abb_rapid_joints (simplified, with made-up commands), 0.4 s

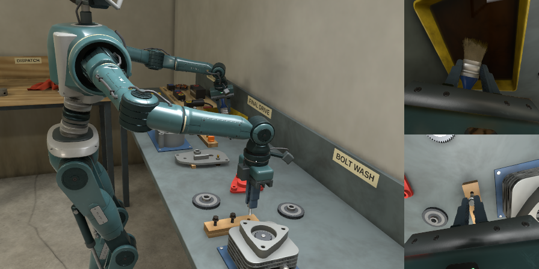R joints 39 80 -47 75 -95 81 -8, 395 -590 80, 0 0 -100, 0 -100 0, 12. L joints 73 20 -76 46 -118 74 -82, 666 231 62, 24 9 -97, -92 33 -20, 38. Torso joints 458. Base. Camera -41 -1336 606, 33 87 -37, 94 -34 5
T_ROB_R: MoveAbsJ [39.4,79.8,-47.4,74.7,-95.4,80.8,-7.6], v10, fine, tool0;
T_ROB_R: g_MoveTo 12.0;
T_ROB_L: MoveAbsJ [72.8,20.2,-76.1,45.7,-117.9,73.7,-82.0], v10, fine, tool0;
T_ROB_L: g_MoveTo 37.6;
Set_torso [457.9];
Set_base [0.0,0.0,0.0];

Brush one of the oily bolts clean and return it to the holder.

T_ROB_R: MoveAbsJ [38.2,79.6,-48.0,74.9,-95.8,78.9,-7.1], v30, fine, tool0;
T_ROB_R: g_MoveTo 0.0;
T_ROB_L: g_MoveTo 27.7;
